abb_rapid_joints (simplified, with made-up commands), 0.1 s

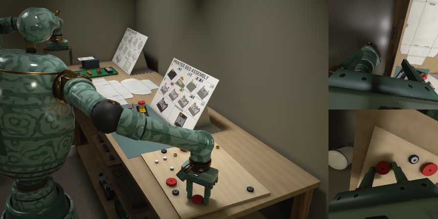R joints 90 123 -104 81 -102 80 -68, 115 -729 24, 1 0 -100, 0 100 0, 49. L joints 143 55 -118 108 149 -109 135, 463 286 239, 0 0 -100, 78 -62 0, 110. Torso joints 258. Base. Camera -659 -1074 720, 78 48 -41, 53 -85 1
T_ROB_R: MoveAbsJ [90.0,123.2,-104.3,80.9,-101.8,79.9,-68.0], v10, fine, tool0;
T_ROB_R: g_MoveTo 49.4;
T_ROB_L: MoveAbsJ [142.6,54.5,-118.3,108.4,148.7,-109.0,134.6], v10, fine, tool0;
T_ROB_L: g_MoveTo 110.0;
Set_torso [258.4];
Set_base [0.0,0.0,0.0];

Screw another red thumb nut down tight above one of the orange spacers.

T_ROB_R: MoveAbsJ [89.9,123.2,-104.1,80.9,-101.8,80.0,-68.0], v10, fine, tool0;
T_ROB_R: g_MoveTo 9.4;
Set_base [-0.1,-0.2,0.0];
